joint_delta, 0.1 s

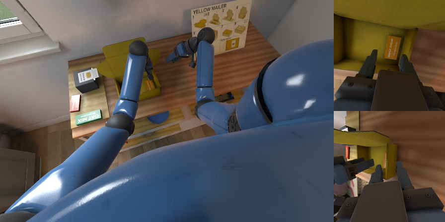R joints 25 23 99 44 -106 -8, 595 -290 186, 41 54 -73, 16 -83 -53, 34. L joints -35 41 68 -6 -96 29, 606 -130 134, 23 -5 -97, -9 -100 2, 55. Torso joints 644. Base. Camera 84 -26 767, 37 -18 -91, -43 -90 0

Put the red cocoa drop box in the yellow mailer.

R499500501499500501500 L549463592512445444519 B500500500
